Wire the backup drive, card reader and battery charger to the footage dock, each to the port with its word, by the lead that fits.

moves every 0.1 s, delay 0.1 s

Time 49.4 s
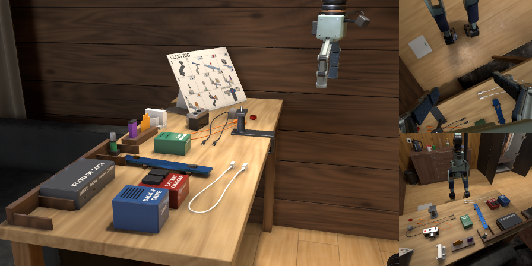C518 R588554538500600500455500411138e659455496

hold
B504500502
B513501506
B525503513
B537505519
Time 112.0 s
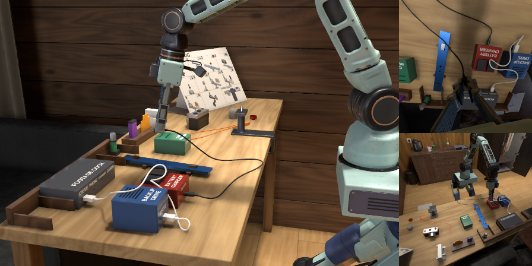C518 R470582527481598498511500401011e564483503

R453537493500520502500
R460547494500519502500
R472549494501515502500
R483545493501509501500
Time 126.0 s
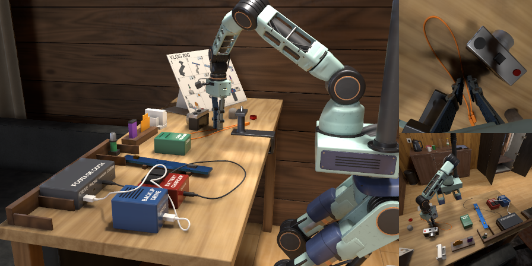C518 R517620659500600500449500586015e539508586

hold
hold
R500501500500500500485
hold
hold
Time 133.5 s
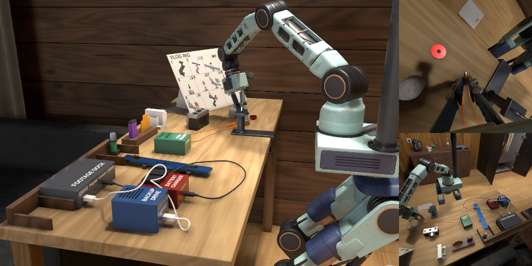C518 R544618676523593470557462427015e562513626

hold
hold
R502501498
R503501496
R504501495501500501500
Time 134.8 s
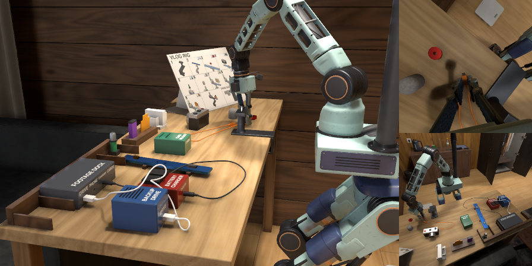C518 R546619672511599498561492422015e567495610

hold
hold
hold
R500503500500501499496
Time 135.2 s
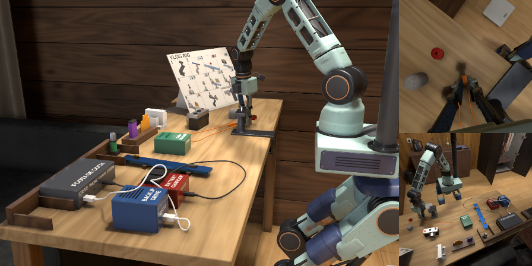C518 R546619672509599507562500422015e567492606

R500506500
R500507500500500500496
R500506500
hold
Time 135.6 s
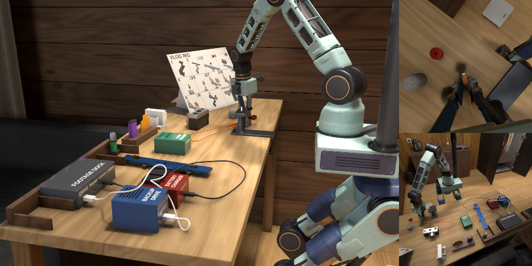C518 R546620672510599508562500421014e567493607

hold
R500503499500500500493
R500502499500500500493
R500501500500500500493
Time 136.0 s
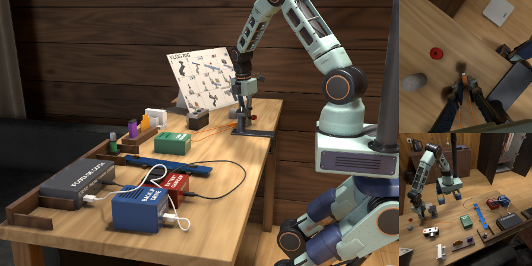C518 R546620672509599507562500421013e567493607

hold
hold
R499486499500503500500
R497470497500508501500
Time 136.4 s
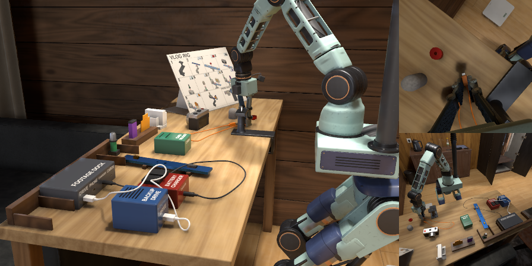C518 R546619671510599507561500421013e567493607

R494458493499521502500
R491455490498533503500
R489454489498538503500
R488453488499540504500
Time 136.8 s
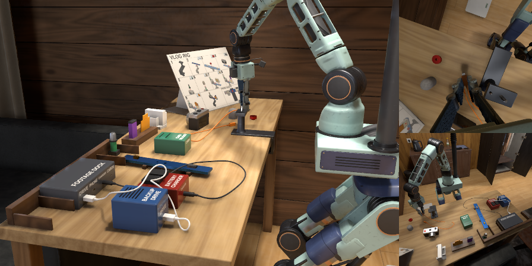C518 R543601668508600503528501404013e571487600

R488454486499541504500
R487456485500542504500
R484463482500541503500
R480471477501541503500
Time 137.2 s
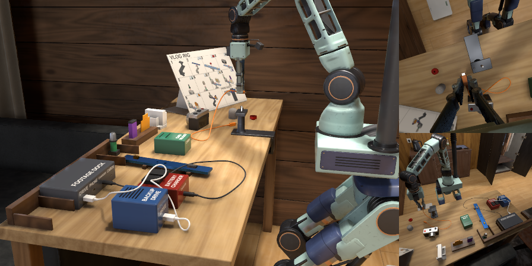C518 R538581662502600500467501406013e575482591

R476480472501541502500
R472488467500541501500
R470496464500541501500
R469499461500541500500
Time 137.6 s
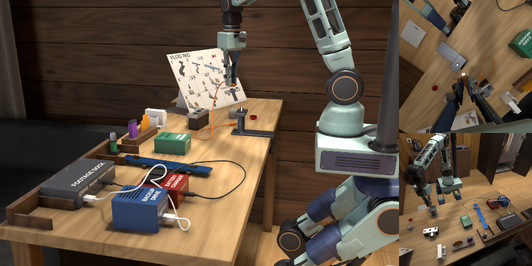C518 R527573648500600500418500443013e577479582

R471500458499541501500
R473500457499542501500e498498479
R476500455500542501500
R478501454500541500500
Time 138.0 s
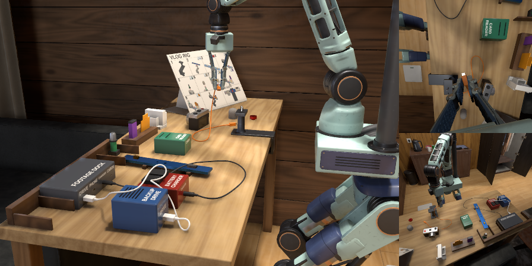C518 R515573630500600500400500502013e576478573

R480504455499541501500
R482508459498541501500
R484515462498542502500
R485521466498542502500
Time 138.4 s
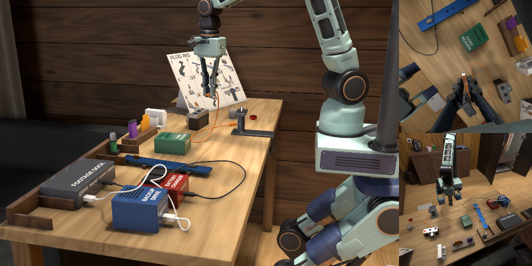C518 R507576610500600499420500561013e576478565

R488528471498541503500
R490535475498541504500
R491541478499541505500
R492544481499540506500
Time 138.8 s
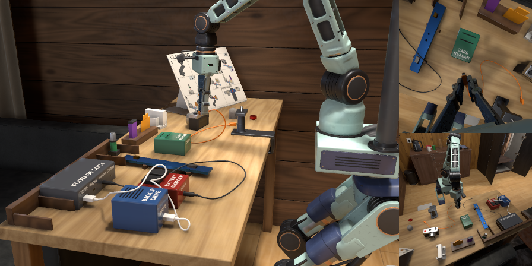C518 R502590597495600498472500596013e573480559

R494543484500535505500
R495540487501529504500
R497534492501518503500
R499526497500507502500e485510493
